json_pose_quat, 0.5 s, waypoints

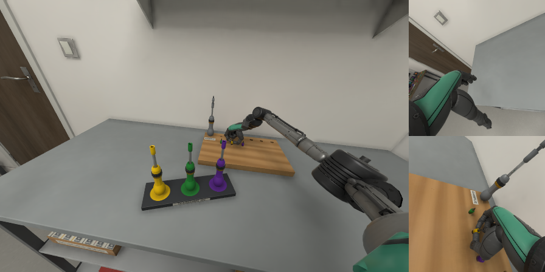R 663 -400 34, 0 0 -100, 90 45 0, 2, tips 18 34 106, 19 57 107, 6 44 72, -10 40 64, -21 39 58. L 507 329 287, 0 0 -100, -100 0 0, 96, tips 15 12 123, 21 -106 124, 4 -106 125, -13 -107 122, -28 -104 102. Base. Head -20 23. Camera 154 -33 434, 79 -32 -51, -35 -94 5
{"right": {"position": [0.663, -0.400, 0.034], "rotation": [0.000, -0.527, -0.850, -0.001], "gripper": 0.002, "thumb": [0.018, 0.034, 0.106], "index": [0.019, 0.057, 0.107], "middle": [0.006, 0.044, 0.072], "ring": [-0.010, 0.040, 0.064], "little": [-0.021, 0.039, 0.058]}, "left": {"position": [0.507, 0.329, 0.287], "rotation": [0.000, 0.707, -0.707, 0.000], "gripper": 0.096, "thumb": [0.015, 0.012, 0.123], "index": [0.021, -0.106, 0.124], "middle": [0.004, -0.106, 0.125], "ring": [-0.013, -0.107, 0.122], "little": [-0.028, -0.104, 0.102]}, "base": [0.000, 0.000, 0.000], "head": [-0.357, 0.401]}

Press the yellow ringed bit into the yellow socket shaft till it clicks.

{"right": {"position": [0.653, -0.379, 0.067], "rotation": [0.000, -0.525, -0.851, -0.001], "gripper": 0.000, "thumb": [0.018, 0.039, 0.103], "index": [0.020, 0.052, 0.105], "middle": [0.006, 0.044, 0.066], "ring": [-0.010, 0.040, 0.059], "little": [-0.020, 0.040, 0.054]}}
